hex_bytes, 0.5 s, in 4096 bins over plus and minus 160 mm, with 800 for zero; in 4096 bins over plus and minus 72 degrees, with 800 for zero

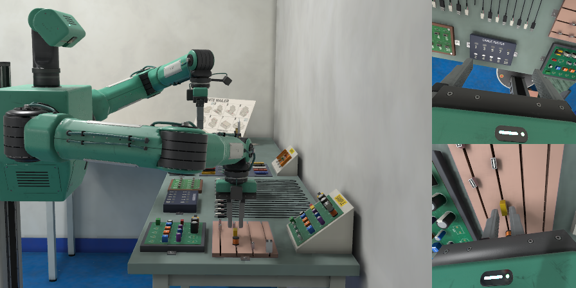R 58 453 1531, 0 100 -1, 100 0 0, 19. L -51 211 1867, 0 100 0, 2 0 -100, 110. Camera 503, 0 15 99, 100 -1 0

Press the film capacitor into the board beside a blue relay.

8078088D3800800800D347FF7FF800800800800000
